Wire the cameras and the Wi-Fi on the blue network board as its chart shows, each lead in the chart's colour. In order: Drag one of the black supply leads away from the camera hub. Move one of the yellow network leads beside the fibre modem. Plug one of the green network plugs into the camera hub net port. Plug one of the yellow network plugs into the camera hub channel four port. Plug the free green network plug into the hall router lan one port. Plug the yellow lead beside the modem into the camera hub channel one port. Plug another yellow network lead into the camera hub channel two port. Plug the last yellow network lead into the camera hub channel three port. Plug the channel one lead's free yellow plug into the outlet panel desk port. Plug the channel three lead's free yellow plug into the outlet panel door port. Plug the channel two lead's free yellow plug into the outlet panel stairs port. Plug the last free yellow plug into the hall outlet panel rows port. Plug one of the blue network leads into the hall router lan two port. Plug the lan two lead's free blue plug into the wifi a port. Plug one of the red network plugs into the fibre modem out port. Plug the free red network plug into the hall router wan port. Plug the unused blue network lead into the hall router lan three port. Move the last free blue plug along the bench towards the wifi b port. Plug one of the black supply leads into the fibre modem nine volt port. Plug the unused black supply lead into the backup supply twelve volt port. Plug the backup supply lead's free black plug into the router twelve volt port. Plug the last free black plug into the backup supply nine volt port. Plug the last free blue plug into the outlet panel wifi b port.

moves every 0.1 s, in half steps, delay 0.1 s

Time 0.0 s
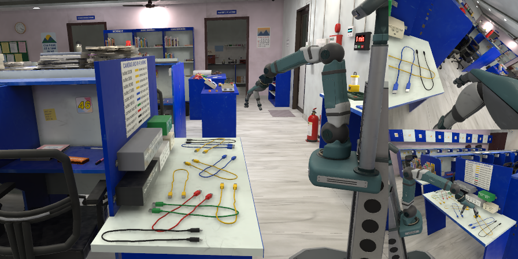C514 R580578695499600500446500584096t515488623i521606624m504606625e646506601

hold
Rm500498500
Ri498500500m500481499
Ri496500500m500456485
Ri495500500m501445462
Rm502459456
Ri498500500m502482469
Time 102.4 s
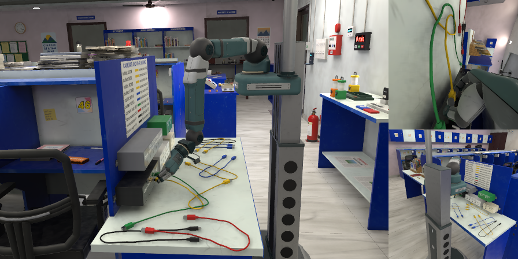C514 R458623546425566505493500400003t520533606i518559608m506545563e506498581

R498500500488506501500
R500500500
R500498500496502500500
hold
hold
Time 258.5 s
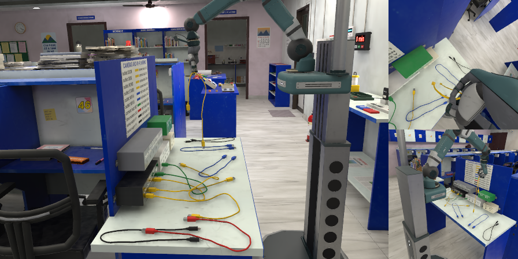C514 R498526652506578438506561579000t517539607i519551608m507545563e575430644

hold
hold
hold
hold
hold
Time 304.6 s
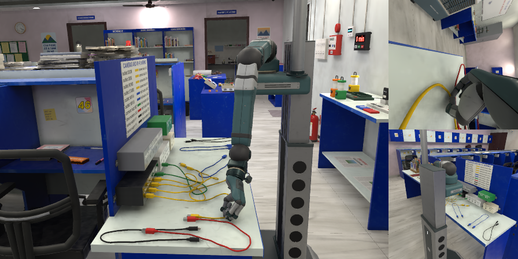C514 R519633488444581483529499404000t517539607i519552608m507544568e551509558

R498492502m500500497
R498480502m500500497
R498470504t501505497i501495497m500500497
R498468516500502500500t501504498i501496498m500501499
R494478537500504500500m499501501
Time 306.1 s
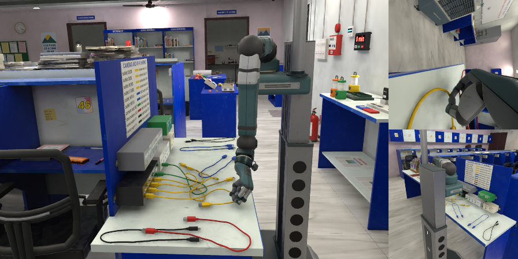C514 R531631508444581481531499405000t517539607i519551608m507544565e553500557

Rm500500501
R500504502
hold
hold
hold
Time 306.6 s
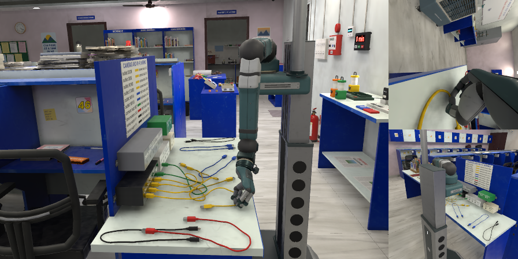C514 R531633508444581481531499405000t517538607i519551608m507544566e553501557

Ri501497498
Rt500498501i500503501m500500502
Rt498484507i497518507
Rt497475508i496530508m500498505
Rt498474507i496530506m499500506
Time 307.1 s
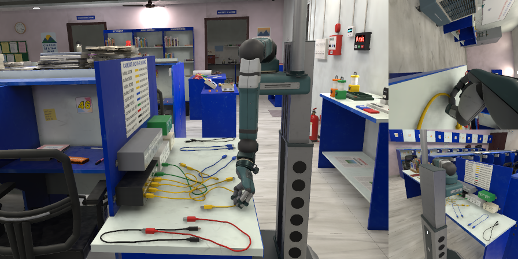C514 R531633508444581481531499405006t516531611i518560612m507544568e553501557

Rt499479502i498525502
R500506500502500500500t500484500i499517500m500501503
R500506502t501488499i500511499
Ri500506500
Rt502496500i501501500
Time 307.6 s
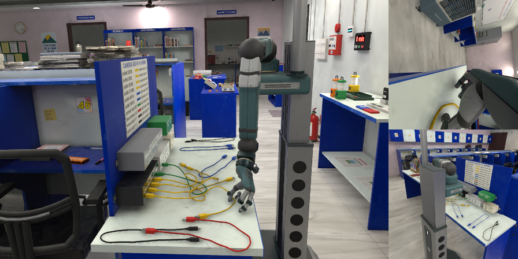C514 R531633508444581481531500405049t512504614i514593616m506544574e553501557

Rt503499501i501498501
Rt504501501i501496501
Rt504502501i501495501
Rt504503501i501494501
Rt504504501i501493501
R500500500t505505500i501494500
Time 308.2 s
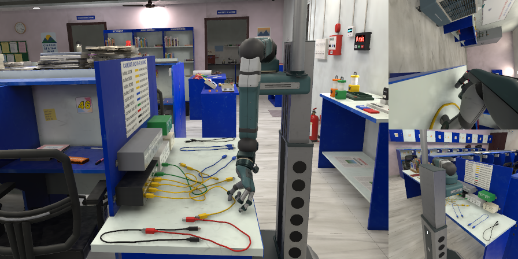C514 R531632508444581482531500405048t513504615i514590616m506544574e553500557

R502492500t505505500i501494500
R502478500
R502464500t501502500i500500499
R500456500t498500500i500501500
R500458500
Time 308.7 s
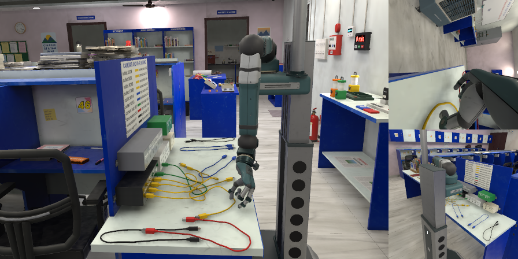C514 R531627508444581482531500405038t518510615i515583616m506544574e553494557

R498466500t498499500
R498478500
R500488500
R500496500
hold
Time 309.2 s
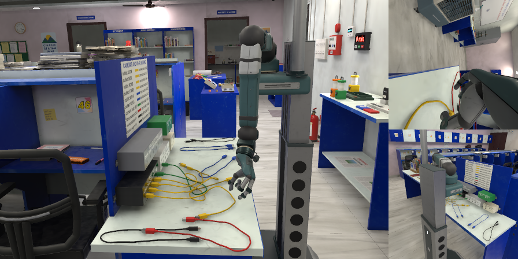C514 R531621508444581482531500405040t515509615i515584617m506544574e553489558

hold
R485488492498500504500t501508492i501490491
R466476481497500506500t501512491i501489491
R436472464495502513500t501511493i501490493
R410480451494502517500t500503499i499504500
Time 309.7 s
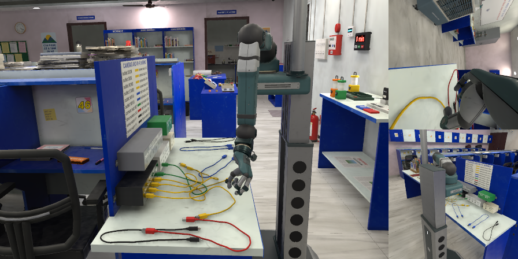C514 R526617505442579481531499405026t516518608i516574609m506544574e552488558

R400506444494502519500t500502499i500498499m500500499
R404530446494500519500t500502499i500497499m500499500
R425540460496500517500i501495499
R453534475497500512500i500499500
R479520488i500497499m500500499
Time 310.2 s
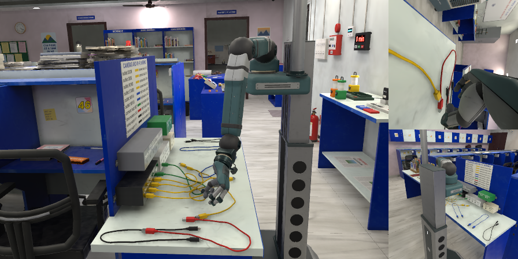C514 R503622492430568478530500405019t516522606i517571608m506543574e543502561

Rt501501500i500499500m500501500
Rt500501500i500498500
Rt500501500i500501500
hold
Ri500501500
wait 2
R499512494t500501500i500499500
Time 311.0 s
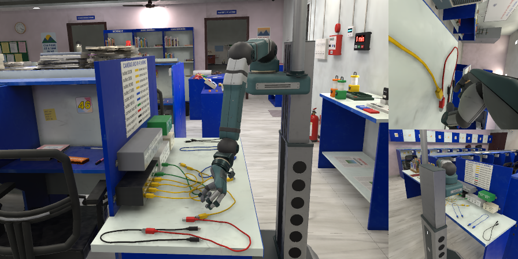C514 R502623492429567477530500405018t517524606i517570607m506544574e543504561

R497524490498500502500t500503499i500497499m500500498
R497534492t500501500i500499500m500499500
R500538496500500500500t500503499i500498499m500500499
R502536498t500499500i500500501m500500501
R502528500t500502500i500498500m500500499
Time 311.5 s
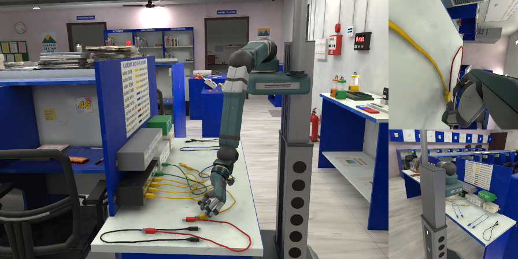C514 R501631490429567477531500405014t517526606i517568607m506544573e544513562

R502516500t501501501i500498501m500500501
Rt500501500i500498500
Rt501499500i500500501
Rt500501499i500498499m500500499
Rt501504500i501495500m499500500
hold
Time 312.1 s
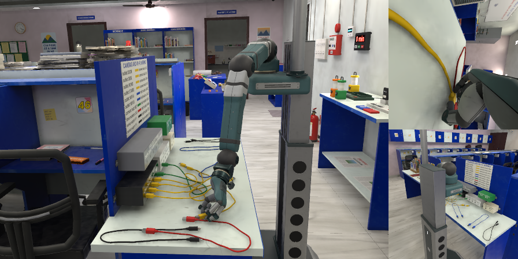C514 R502633490429567477531499405013t517527606i517566607m506544574e544515562

Rt500504501i500496501m500500501
Ri500495500
Rt500502500i501495500
Rt500502500i501494500
Rt500503500i501494500
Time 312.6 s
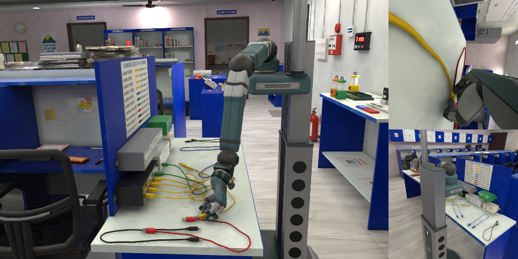C514 R502633490429567477531499405005t518532607i518561609m506543574e544515562

Rt500501499i500496498
R498502502t501509495i502490494m500500497
Rt502515491i504484489
Rt502517491i504483489m500500497
Rm500500497
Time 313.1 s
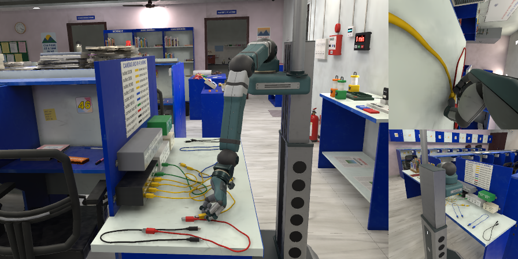C514 R502633490429567477531499405003t518534606i518559608m506544572e544515562

R498500502m500500497
R498492502m500500497
R498480500m500500497
R500460500
R500450500i504482489m500500497
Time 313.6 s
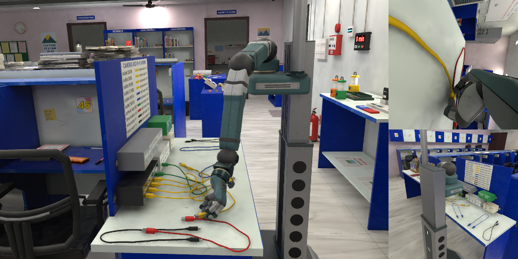C514 R501630490429567477531500405003t518534606i518559609m506544567e544511561

R500454500
R498470500m500500497
R498484500
hold
Rt502517490m500501499
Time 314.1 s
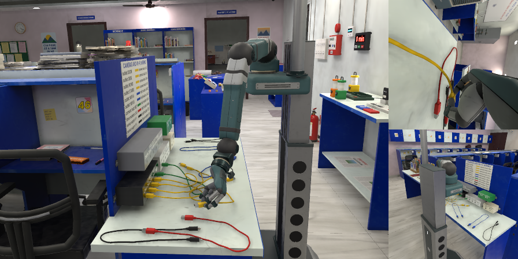C514 R501622490429567477531499405003t518534607i518559609m506544564e543503561

hold
R500498502
R498486504
R495470511
R483452528498504502500
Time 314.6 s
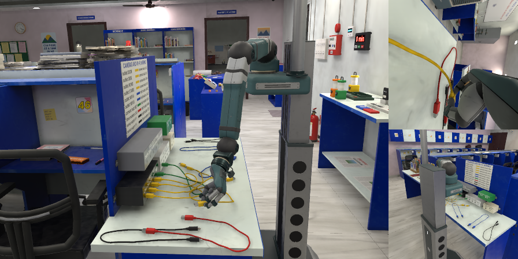C514 R501620490429567477531500405003t518534607i518559609m506545563e543500561

R471442549498508502500
R457440573498512502500
R447446588500514502500
R440450597500518504500
R438452601500518504500
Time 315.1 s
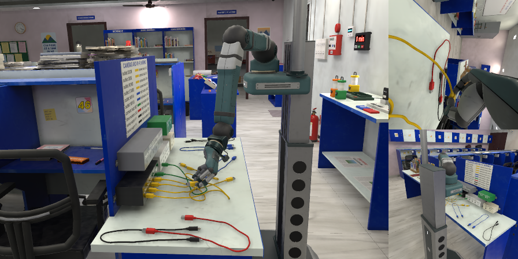C514 R492606506426565483522499402003t518534607i518559609m506545563e536484567

R438456599500520502500
R435460591500520502500
R437470573500518502500
R443482552500514502500
R455492531500510502500
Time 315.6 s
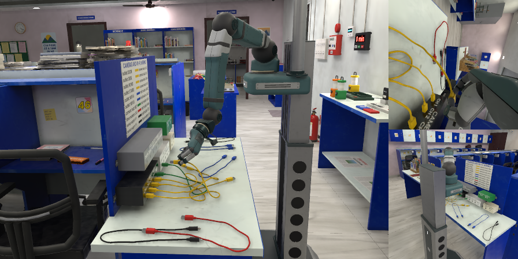C514 R477596528423564494507499400003t519534607i518559609m506545563e527474577

R467498515
R483502506
hold
R500500500500500500500
hold
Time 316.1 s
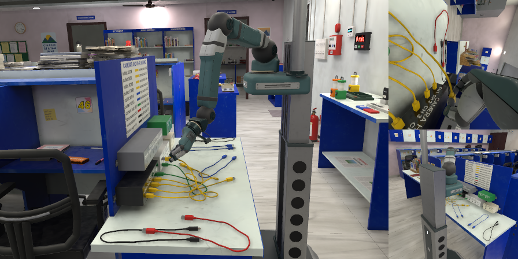C514 R472596531423563497503499400003t519534607i518559609m506545563e525475578

hold
R492498505500502500500
R485498510502502500500
R476498517502504500500
R470500521504506500500
R468500521504506500500
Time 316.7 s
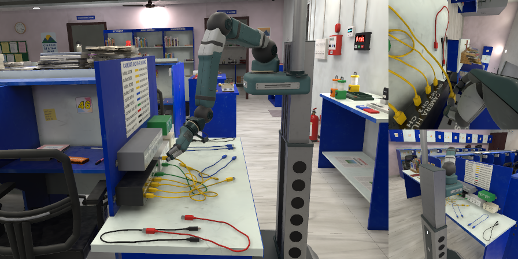C514 R467596534423563500500501400003t519534607i518559609m506545563e523475580

R470498519504504500500
R475498515502504500500
R479498508
R482500504500502500500
R486500501500502500500
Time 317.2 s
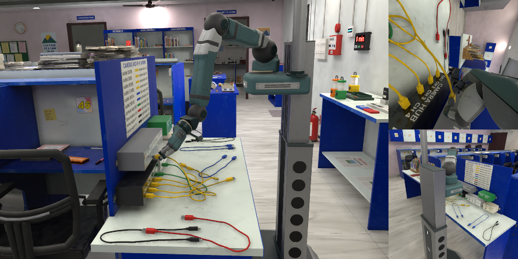C514 R461596537423563504497503400003t519534607i518559609m506545563e521475583

R488500501
R488498501
R490498501
R492498499
R492500499500500500500
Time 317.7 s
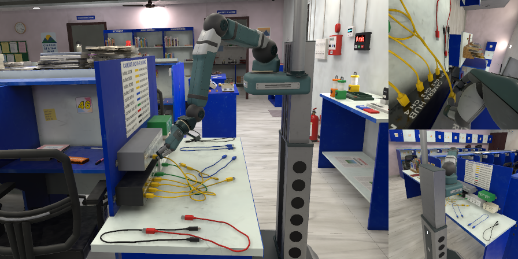C514 R460596537423563505496503400003t519534606i518559609m506545563e521475583

hold
R496500500
hold
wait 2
Rt500519488i504480486
R496498500
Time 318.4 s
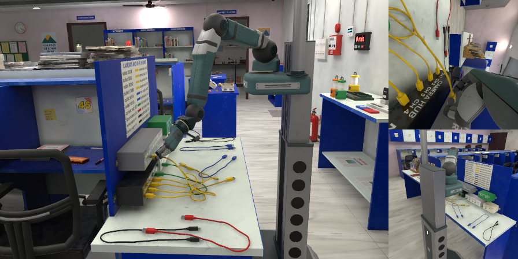C514 R459595537423563505496503400003t519534606i518559609m506545563e520475583

R492498501t500520488
R490498501498502500500i504480486
R486498499
R482500500500502500500
R480498500
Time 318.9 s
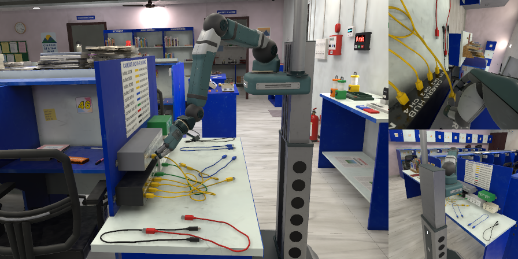C514 R458595537423564505496503400003t519534606i518559609m506545563e520475584

R478500500
R482500500500502500500
R482500500
R480500500498502500500
hold
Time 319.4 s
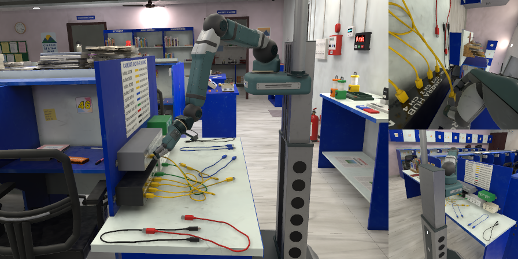C514 R457595537423564506495504400003t519534606i518559608m506545563e520476584

hold
hold
hold
hold
R488500499
R494500499
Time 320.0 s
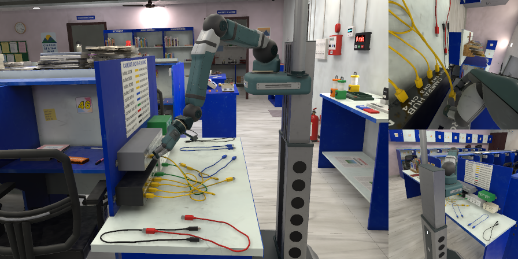C514 R456595537423563506495503400003t519534606i518559608m506545563e520476584

R498500498500500500500
R502500500
R502500500500500500500
hold
R502500500
R502500498500500500500
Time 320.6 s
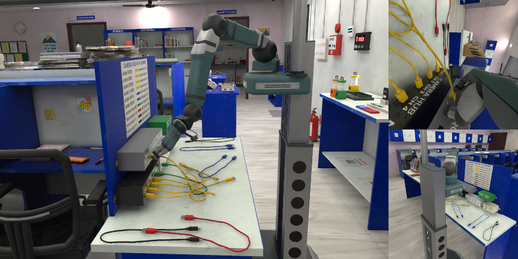C514 R457595537423563506495503400003t519534606i518559609m506545563e520476584

hold
hold
Rt500511495i502489494
Rt501500500i500499500
R500500500t500498500i500502500
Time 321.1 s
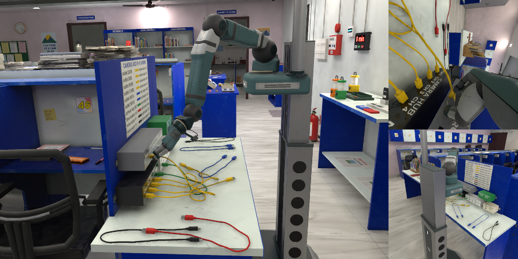C514 R457595537423564505495503400003t519533607i518559609m506545563e520476584

Rt500496500i499505500
Rt499494501i499507499m500499503
Rt499495500m500499506
R498500502t499499499i500502499m500500507
Rm500500506
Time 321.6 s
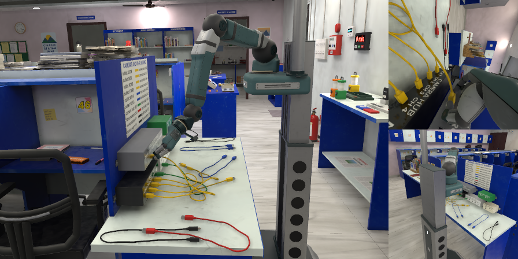C514 R457595537423563505495503400013t518527607i517566608m506544568e520476584

R502494502m500500505
R510488499m500500504
R522476498500498500500
R534468498500496500500
R544462497500494500500
